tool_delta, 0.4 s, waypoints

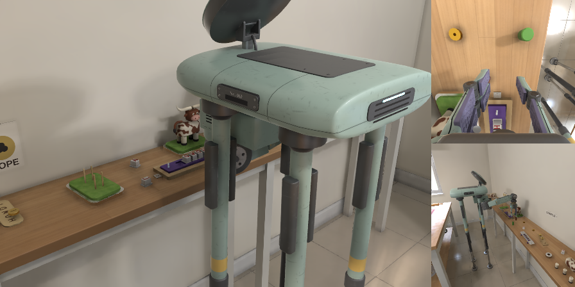R 117 583 1575, -1 100 -1, 65 0 -76, 45. Base. Camera 1554, 0 40 92, 100 0 0

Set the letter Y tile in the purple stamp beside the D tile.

R500501500500501499500 B496451500
